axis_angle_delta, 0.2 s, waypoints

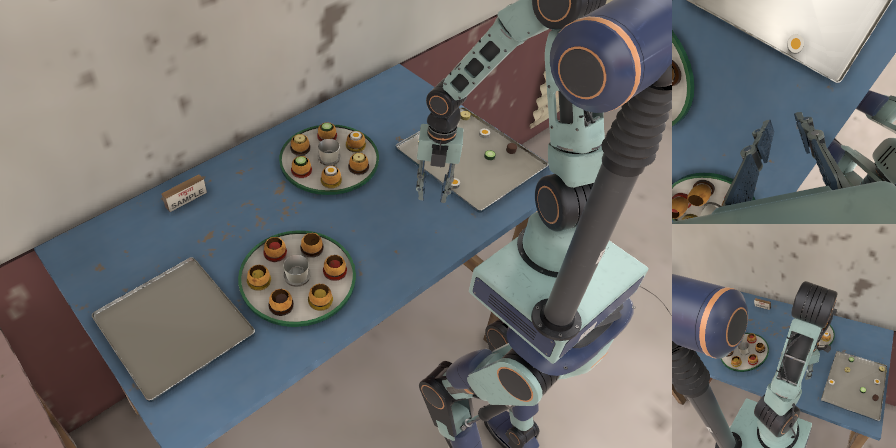R 365 0 90, 0 1 -100, -75 -66 0, 40. Base. Camera -358 866 1217, 52 -41 -75, -63 -78 -1

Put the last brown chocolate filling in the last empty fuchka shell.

position: 0.5 -5.6 0.0; rotation: -0.36 0.85 -0.39 0.1
base: 0.0 0.0 0.0
